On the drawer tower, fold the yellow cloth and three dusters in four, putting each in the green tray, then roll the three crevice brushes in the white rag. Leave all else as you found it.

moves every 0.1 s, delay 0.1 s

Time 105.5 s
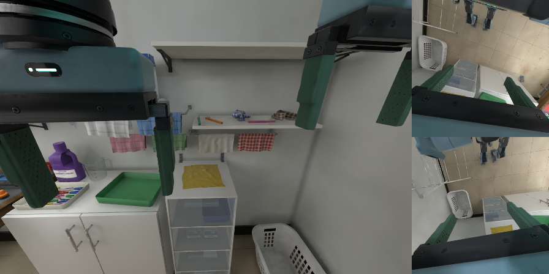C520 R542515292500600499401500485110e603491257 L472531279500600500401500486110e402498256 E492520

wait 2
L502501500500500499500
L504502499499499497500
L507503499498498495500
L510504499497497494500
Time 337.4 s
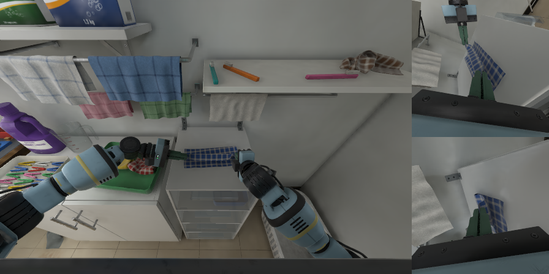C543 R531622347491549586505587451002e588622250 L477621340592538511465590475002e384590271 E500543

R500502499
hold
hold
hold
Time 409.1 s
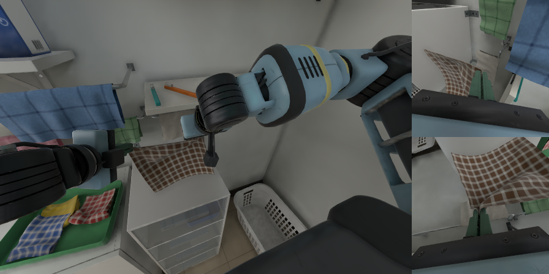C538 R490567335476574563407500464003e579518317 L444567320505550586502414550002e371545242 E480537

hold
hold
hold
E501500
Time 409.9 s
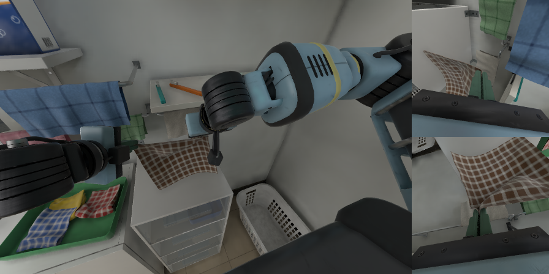C539 R497566336480574564405500470003e584517312 L450566323510550586505414550002e372545249 E483538

E561517
hold
hold
hold
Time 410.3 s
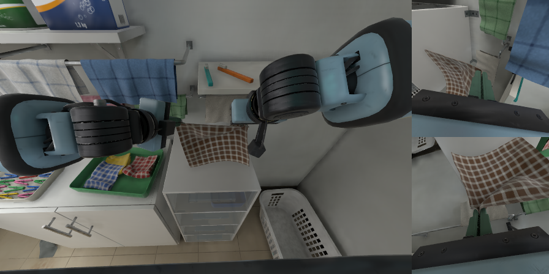C543 R526565333498574567400500497003e603516286 L477565333533550580518414547002e383543283 E499543

hold
hold
hold
hold
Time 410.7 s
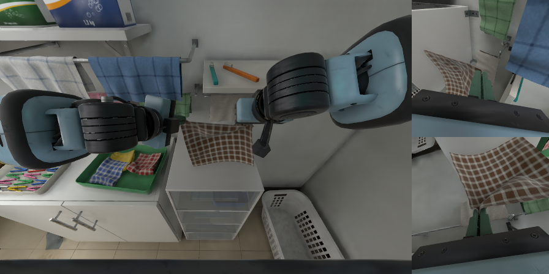C543 R528565332499574567400500499003e604516285 L479565333534550579519414547002e384543285 E500543

hold
hold
hold
hold
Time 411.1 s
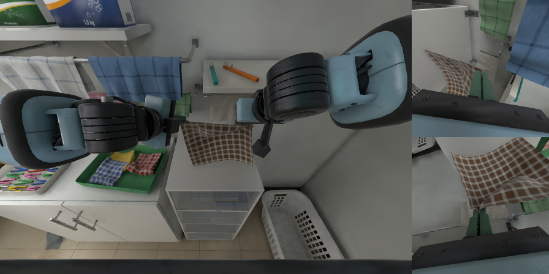C543 R528565332499574567400500499003e604516285 L479565333534550579519414547002e384543285 E500543

hold
hold
hold
hold
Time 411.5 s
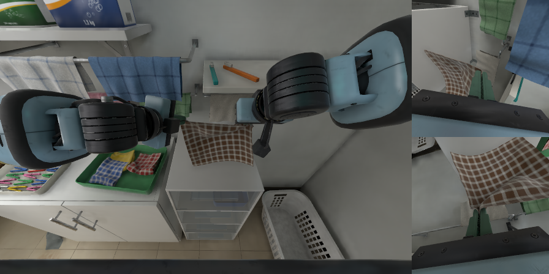C543 R528565332499574567400500499003e604516285 L479564333534550579519414547002e384543285 E500543

hold
hold
hold
hold
R500504501498500500500 L500502500
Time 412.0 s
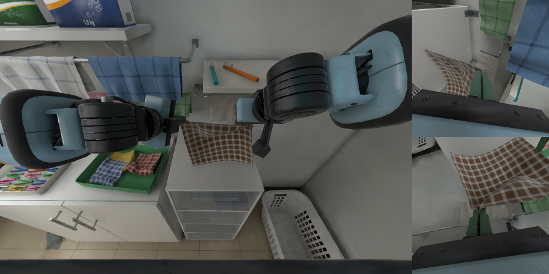C543 R528565332499574567400500499003e604516285 L479565333534550579519414547002e384543285 E500543

R500509501495500500500e500501501 L500504501
R500514501493500500500e498501502 L500506501500499501500
R500516501492500500500e498505504 L500508502
R500519502491500500500e499509505 L500509503500499501500
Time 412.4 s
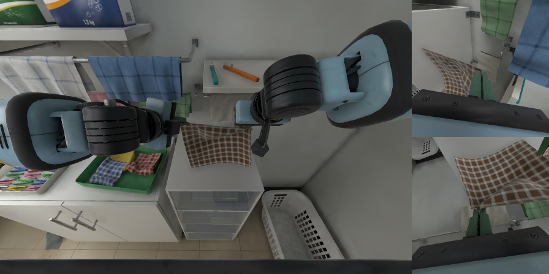C543 R528569332499579561400500499003e604516285 L479566333533551580519414547002e384544285 E500543

R500521503490499500500 L500511504
R500520504491499500500 L500511504500498501500
R500520505492500500500 L500512505
R500520506495500499500 L500513507499498500500
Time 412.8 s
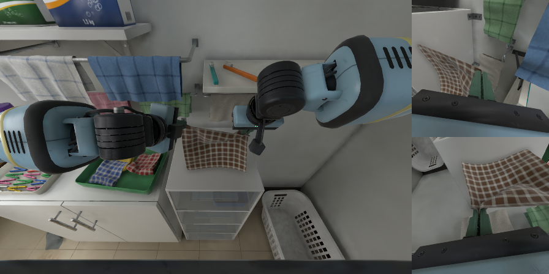C543 R528577334499587550400500499003e603520287 L479571335531551580519414547002e385546286 E500543

R500519508497500500500 L499513510500497500500
R499519510 L499514512500497500500
R499519511499500500500 L500514513500497500500
R499517511e495506505 L500514514
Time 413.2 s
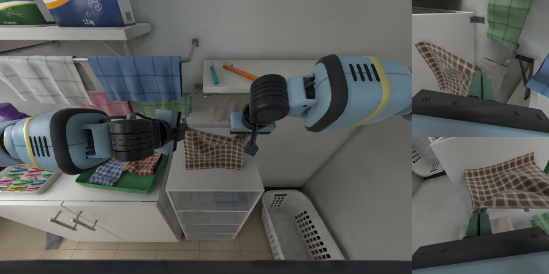C543 R527586337499589546400500499003e601525290 L479576339528551581517414548002e387550287 E500543

R499517510501500500500 L499515513501498500500
R500515510503500500500 L499515513501497500500
R500516509504500500500 L500515514e505506503
R500514509504500500500 L500514514501498500500e505505502
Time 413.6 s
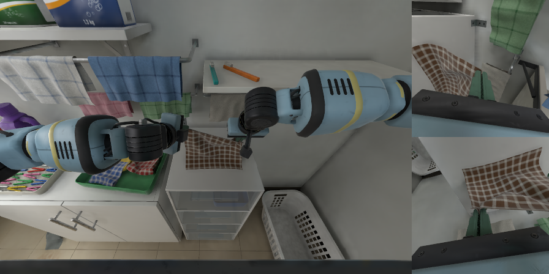C543 R527593342500588548400500499003e600528292 L479583345525551582515414549002e389554289 E500543

R500512509503500500500 L499513513501498500500
R500510507503499500500 L499510510501498500500
R500508505 L499508508
R500503502501500500500 L500504504500499500500
